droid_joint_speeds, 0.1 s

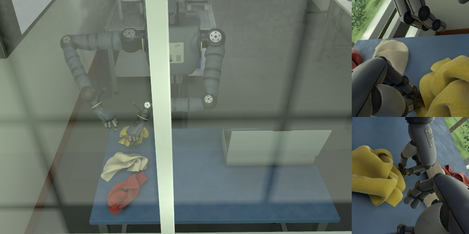R joints 70 90 -106 118 104 -29 -52, 352 -326 88, 0 0 -100, 50 87 0, 34, tips 15 22 125, 24 71 126, 6 71 125, -10 40 66, -21 39 60. L joints 48 -2 -92 88 16 -66 58, 396 -200 28, 2 -1 -100, -76 65 -3, 0, tips 15 -37 125, 24 -47 124, 5 -45 125, -10 -41 57, -22 -41 51. Torso joints 762. Base. Camera 1815 107 1272, -80 -4 -60, -4 100 -2

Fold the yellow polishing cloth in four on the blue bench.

[0.00, 0.00, 0.00, 0.00, -0.01, 0.00, 0.00, 0.65, 0.000, 0.000, 0.000, 0.000, 0.000, 0.000, 0.000, 0.000, 0.000, 0.000, 0.000, 0.000, 0.000, 0.000, 0.000, 0.02, 0.17, 0.09, 0.26, -0.02, -0.19, 0.08, 1.00, 0.000, 0.000, 0.000, 0.000, 0.000, 0.000, 0.000, 0.000, 0.000, -0.009, -0.014, -0.007, 0.000, 0.000, 0.000, 0.000, 0.000, 0.000, 0.00]
